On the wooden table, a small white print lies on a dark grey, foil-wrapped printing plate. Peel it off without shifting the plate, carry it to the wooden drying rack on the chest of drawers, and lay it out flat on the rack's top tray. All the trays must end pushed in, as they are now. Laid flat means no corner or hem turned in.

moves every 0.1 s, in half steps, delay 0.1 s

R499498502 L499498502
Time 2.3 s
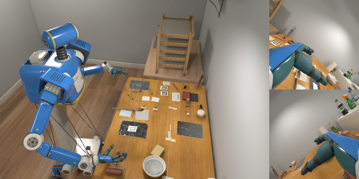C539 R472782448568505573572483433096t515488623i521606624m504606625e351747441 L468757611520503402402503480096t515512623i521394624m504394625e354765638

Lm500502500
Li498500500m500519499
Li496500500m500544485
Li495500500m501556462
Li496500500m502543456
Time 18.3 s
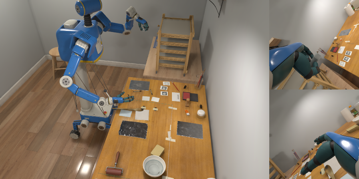C539 R485782585573506568568483429096t515488623i521606624m504606625e363747581 L524703724531595493421530554004t518467606i518439608m506457573e476727788

B501564496
B501561496
B501556496
B501553497
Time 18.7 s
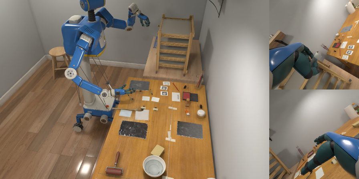C539 R487782609574506567567483428096t515488623i521606624m504606625e366747608 L528703749531595493422530555004t518467606i518439608m506457573e481727813

B501546497
B501541497
B501536498
B500531498
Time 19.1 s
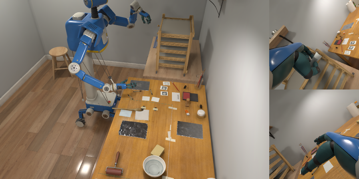C539 R490781627574506567566483427096t515488623i521606624m504606625e368747627 L532703766531595492422530555004t518467606i518439608m506457573e486727832

B500524498
B500517499
B501512500
hold
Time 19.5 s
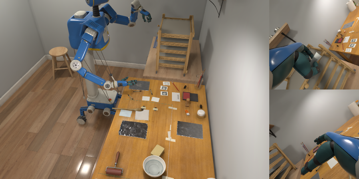C539 R491781636575506566566483427096t515488623i521606624m504606625e370747638 L534703775531595492422530556004t518467606i518439608m506457573e488727842

hold
hold
hold
hold
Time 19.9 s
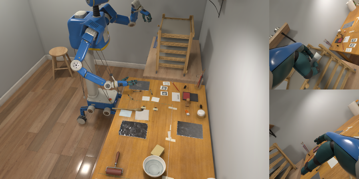C539 R491782636575505566566483427096t515488623i521606624m504606625e370747639 L534703774531595493422530556004t518467606i518439608m506457573e489727843

hold
hold
L513498509500500503500
L531496516502500504500
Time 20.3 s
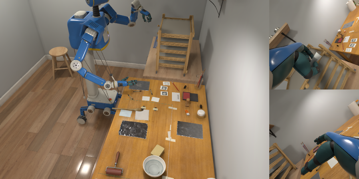C539 R491782636575505566566483427096t515488623i521606624m504606625e370747639 L534703775531595493422530556004t518467606i518439608m506457573e488727843

L564494529502500507500
L592494540502500513500
L611498549503500515500
L616500550504500514500
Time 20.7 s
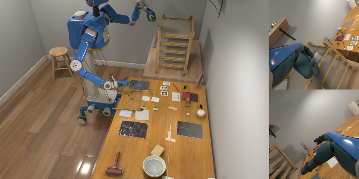C539 R491782636575505566566483427096t515488623i521606624m504606625e370747639 L547702780524597494421523556004t518467606i518439608m506457573e490725843

L614506549504500514500
L613508547504500514500
L610516547504500514500
L608524546504500511500
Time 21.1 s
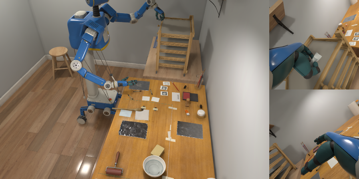C539 R491782636575505566566483427096t515488623i521606624m504606625e370747639 L569704790513599496419513557004t518467606i518439608m506457573e494717840

L602544544505500512500
L594558539505500512500
L569566531504500511500
L542562518503500508500
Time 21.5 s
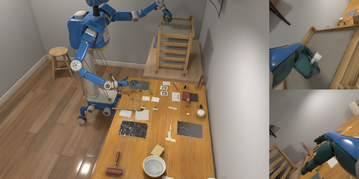C539 R491782636575505566566483427096t515488623i521606624m504606625e370747639 L588713798504600499418504557004t518467606i518439608m506457573e500708833

L516548509502500504500
L505530504502500501500
L499514502
hold
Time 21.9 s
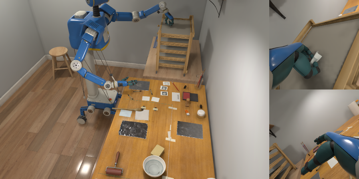C539 R491782636575505566566483427096t515488623i521606624m504606625e370747639 L592722799500600500418500558004t518467606i518439608m506457573e501708830

hold
hold
L497500503
L497504503
L497508503
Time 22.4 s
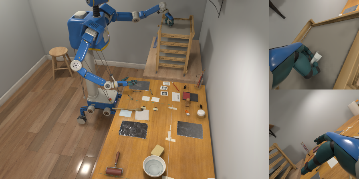C539 R491782636575505566566483427096t515488623i521606624m504606625e370747639 L592723799500600500418500558004t518467606i518439608m506457573e501709830

L497508500
L497510500
L497510500
L497510503
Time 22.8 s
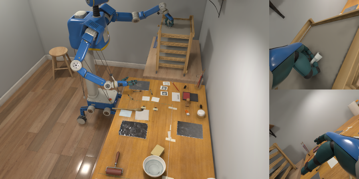C539 R491782636575505566566483427096t515488623i521606624m504606625e370747639 L592724799501600500418501558004t518467606i518439608m506457573e501710830

L499498502
hold
L499498502
hold
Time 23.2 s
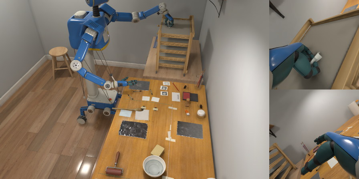C539 R491782636575505566566483427096t515488623i521606624m504606625e370747639 L592725799501600500418501558004t518467606i518439608m506457573e501710830

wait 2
L497498503
Lt499504502i499497502
L497496503t498514507i498488506
Lt496521509i498482507m500499501
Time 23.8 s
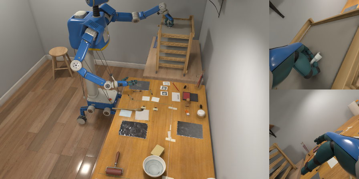C539 R491782636575505566566483427096t515488623i521606624m504606625e370747639 L592725799500600500418500558004t518467607i518438608m506457573e501710830

Lt500521507i498479507
Lt499516504i498481505
Lt499517503i499485503
Lt499514502i499489502
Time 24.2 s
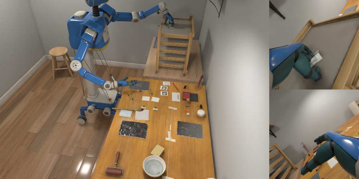C539 R491782636575505566566483427096t515488623i521606624m504606625e370747639 L592723799501600500418501558032t515485614i516419615m506456574e501709830

Lt499512501i499491501
Lt499509500i499496500
Li500498500
L500514506t501505500i500500501
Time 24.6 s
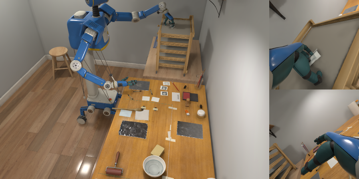C539 R491782636575505566566483427096t515488623i521606624m504606625e370747639 L592722799501600500418501558047t513495615i514410617m506456574e501709830

L502512507t501503501i500501501
Lt502502501i500503500
L500510506t502500501i500504500
L500508506t502499501i500505500
L500506506t502498501i500505500
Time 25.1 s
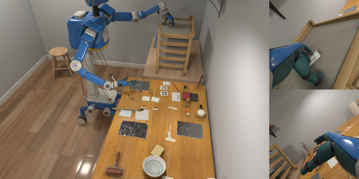C539 R491782636575505566566483427096t515488623i521606624m504606625e370747639 L592722799501600500418501558048t514496615i515411617m506456574e501709829

L500502506t502497501i501505500
L500500503t501496500
L500496503
L500492500t501497500i500500499
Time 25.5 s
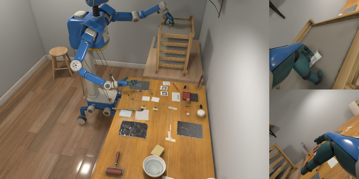C539 R491782636575505566566483427096t515488623i521606624m504606625e370747639 L592722799500600500418500558042t515494616i515416617m506456574e501708829

L499484502498500490500t500497500
L494476500498500477500t500499500i500499500
L492472503499500467500
L489472504499500465500
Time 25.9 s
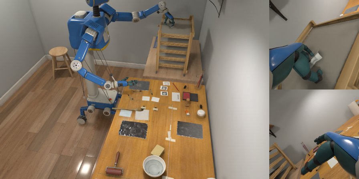C539 R492782636575505566566483427096t515488623i521606624m504606625e370747639 L593720799506600500418505557039t516490616i515416616m506456574e500710831

L492474503498500466500
L493476502498500466500
L494478500498500472500
L494484500500500479500
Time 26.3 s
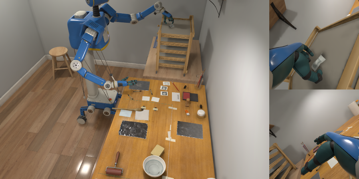C539 R491782636575505566566483427096t515488623i521606624m504606625e370747639 L592715799529596499422524557039t516490616i515416617m506456574e495718838

hold
hold
L499496502
hold
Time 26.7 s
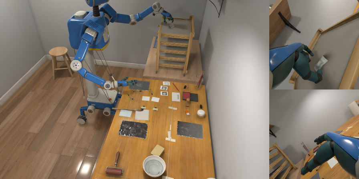C539 R491782636575505566566483427096t515488623i521606624m504606625e370747639 L592713799538593499424531557039t516490616i515416617m506456574e493721840

hold
L507490492498500499500
L518482479
L537484458
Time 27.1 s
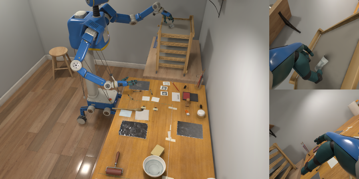C539 R491782636575505566566483427096t515488623i521606624m504606625e370747639 L593712798538592499424532557039t516490616i515416617m506456574e494721839

L547494446500500497500
L545506449
L530514465500502497500
L513524485
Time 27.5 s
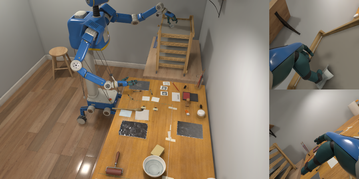C539 R491782636575505566566483427096t515488623i521606624m504606625e370747639 L602712789539592499425533557039t516490616i515416617m506456574e499716831

L503528497498500499500
L497530503
L497526503
L497518503
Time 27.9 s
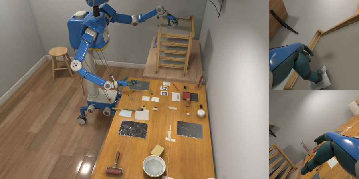C539 R491782636575505566566483427096t515488623i521606624m504606625e370747639 L603718788539592498425533557039t516490616i515416617m506456574e499719829

L499510502
Lt500501500
L499502502t500501500
L500486503
